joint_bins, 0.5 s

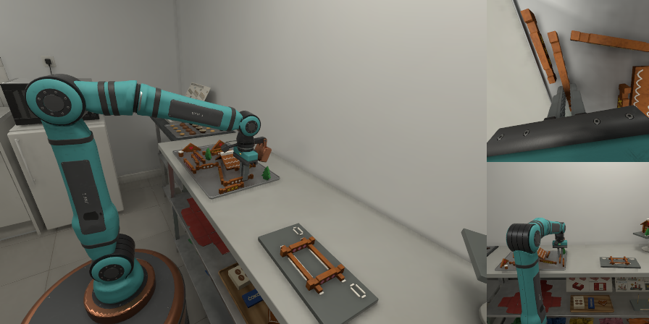R joints 30 -6 111 0 75 -11, 512 -265 35, 0 0 -100, 33 94 0, 11. Camera -132 -738 473, 73 54 -42, 62 -79 5

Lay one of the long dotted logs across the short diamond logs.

156 131 113 128 139 35 0
